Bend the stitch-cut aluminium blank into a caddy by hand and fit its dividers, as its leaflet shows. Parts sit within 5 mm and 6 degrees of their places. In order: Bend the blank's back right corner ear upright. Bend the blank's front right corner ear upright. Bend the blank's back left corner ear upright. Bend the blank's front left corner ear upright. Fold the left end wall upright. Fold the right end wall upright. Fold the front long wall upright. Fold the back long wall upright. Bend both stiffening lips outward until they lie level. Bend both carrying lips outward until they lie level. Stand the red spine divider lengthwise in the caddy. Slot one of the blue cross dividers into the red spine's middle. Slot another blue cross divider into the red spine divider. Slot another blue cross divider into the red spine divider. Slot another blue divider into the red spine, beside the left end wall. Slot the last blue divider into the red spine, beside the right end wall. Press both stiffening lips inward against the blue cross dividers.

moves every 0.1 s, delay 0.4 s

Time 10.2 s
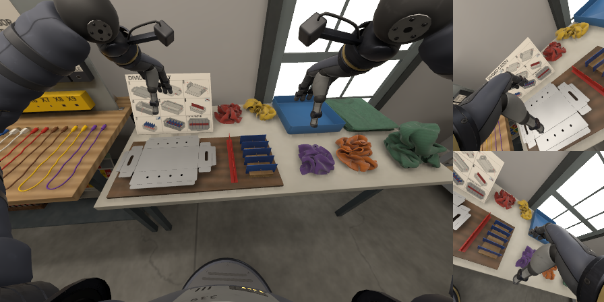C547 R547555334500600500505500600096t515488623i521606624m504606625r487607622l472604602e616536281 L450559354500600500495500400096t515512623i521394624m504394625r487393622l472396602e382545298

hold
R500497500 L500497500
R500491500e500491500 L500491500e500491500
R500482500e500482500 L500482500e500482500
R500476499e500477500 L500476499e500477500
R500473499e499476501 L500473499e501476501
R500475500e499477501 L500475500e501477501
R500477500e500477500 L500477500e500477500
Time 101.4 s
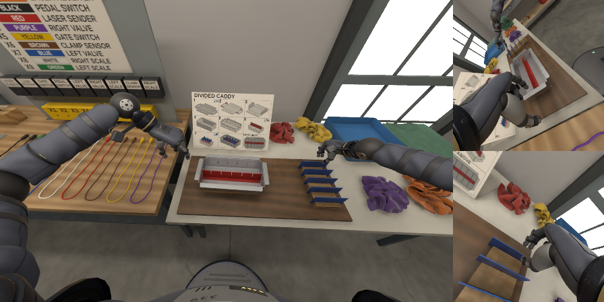C547 R608637360500600507506493600021t514529624i523565626m506565625r490540566l478539560e628560262 L450610343500600500400500509047t515496624i515411625m507456575r490460566l479461560e376574290

R499512499t501505500i500493499m500496500
R500513500t500505500
R500512500t500505500i500495500m500496500
R500507500t500504500i500496500m500496500
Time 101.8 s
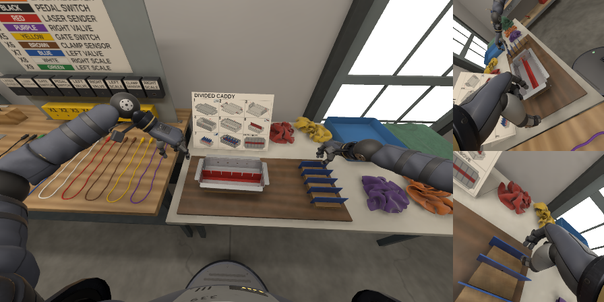C547 R608638360500600507506493600021t515529624i523565626m506565625r490540566l478539560e628561262 L450610343500600500400500509047t515496624i515411625m507456575r490460566l479461560e376574290

Rt500504500i500496500m500496500
Rt500505500i500495500m500496500
Rt500505500i500496500m500496500
Rt500505500i500496500m500496500
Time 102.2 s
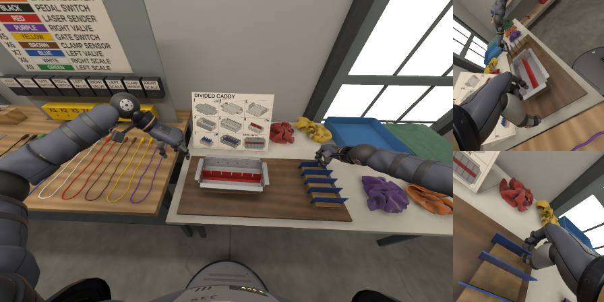C547 R607644360500600507506493600009t515535624i524557625m506560625r490540566l478539560e628562264 L450610343500600500400500509047t515496624i515411625m507456575r490460566l479461560e376574290

Rt500500499i500500499m500496501
Rt500504499i499498499m501500500
R500499500t500508497i499496498m500499498r500500499l500500499
R500491500t501513496i499494498m500497497r500500497l501500497
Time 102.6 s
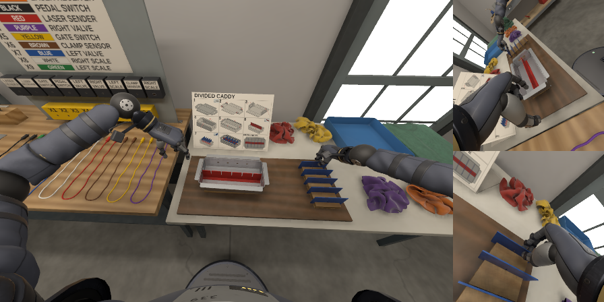C547 R608644360500600507506493600001t515538625i524553626m506556625r490540566l478539560e628562264 L450610343500600500400500509047t515496624i515411625m507456575r490460566l479461560e376574290

R499480500t501513496i498493498
R497465499500499500500m499496498r500500497
R493456499500497500500r500500497l501500498
R479463497500491500500l500500498
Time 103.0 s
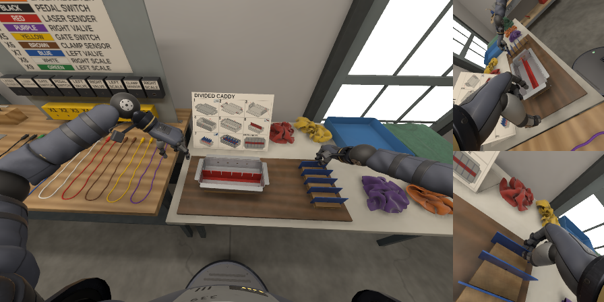C547 R608644360500600507506493600000t515540624i524553625m506554625r490540566l478539559e628562264 L450610343500600500400500509047t515496624i515411625m507456575r490460566l479461560e376574290

R464477495499485500500i499493497m500495498r500500497l500500498
R457484494499482500500r500500497l500500498
R456485495500481500500e497493507 Le500500500
R457485494500481500500r500501497l500501498e496492509
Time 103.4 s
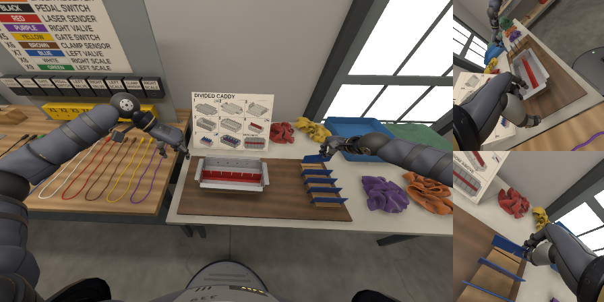C547 R605628360500600508502492600000t515541624i523553626m506554625r490540562l479539556e629558260 L450610343500600500400500509047t515496624i515411625m507456575r490460566l479461560e376574290

R457486494500481500500
R456487494500482501500
R456488494499482501500t502512496r499501499l500501499
R457490494499481500500
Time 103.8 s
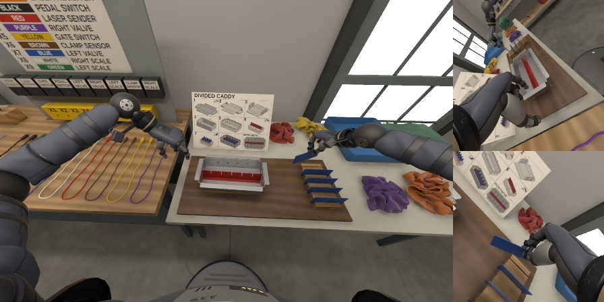C547 R587621358499600507476493597000t515541625i524552625m506554625r490540559l479539554e629555261 L450610343500600500400500509047t515496624i515411625m507456575r490460566l479461560e376574290

R457493494500481500500
R457496494500482500500r500501499l500501499e489497520
R457498494500482501500e487498522
R456499494500482501500e486499522
